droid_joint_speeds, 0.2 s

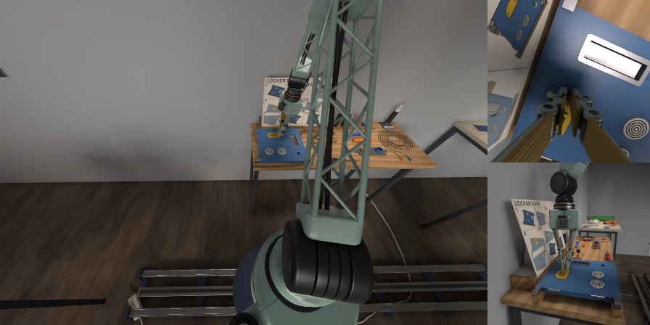R joints 36 47 102 8 34 59, 670 -435 75, 2 8 -100, -98 21 0, 8. Torso joints 149. Base. Camera 48 174 774, 56 -30 -77, -47 -88 0

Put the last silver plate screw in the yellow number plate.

[0.00, 0.00, 0.00, 0.00, 0.00, 0.00, 1.00, 0.000, 0.000, 0.000, 0.00]
